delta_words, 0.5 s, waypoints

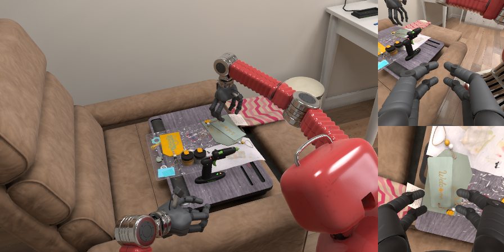R 96 842 1175, 0 100 0, -80 0 -60, 59, tips 18 -38 138, 18 37 138, -18 37 138, -18 -37 138. L -23 761 618, 61 50 62, 71 0 -70, 9, tips 18 13 146, 18 -13 147, -18 -13 147, -18 13 147. Camera 990, -4 60 80, 100 7 0

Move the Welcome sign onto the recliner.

R left 1 down 68 away 6 open 1t500500500i500500500m500500500r500500500 L right 0 close 1t500500500i500500500m500500500r500500500
